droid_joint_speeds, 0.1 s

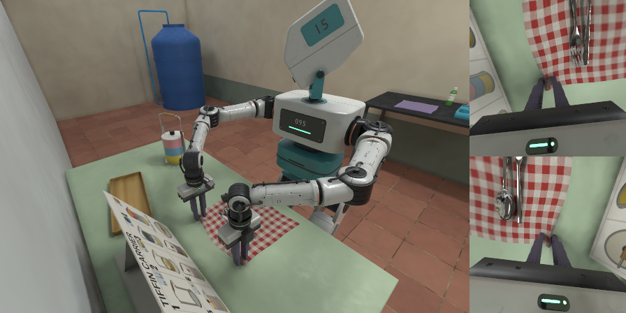R joints 91 23 -101 68 95 -81 -41, 566 -146 13, 0 0 -100, 100 -6 0, 22. L joints 87 15 -93 59 90 -85 -49, 579 104 13, 0 0 -100, -100 7 0, 22. Torso joints 272. Base. Camera 890 439 666, -57 -64 -51, -74 67 -2

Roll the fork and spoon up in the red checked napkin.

[0.01, 0.03, 0.00, 0.10, -0.02, 0.01, 0.09, 0.90, 0.00, 0.04, 0.00, 0.12, -0.02, 0.00, 0.07, 0.90, 0.000, 0.000, 0.000, 0.00]
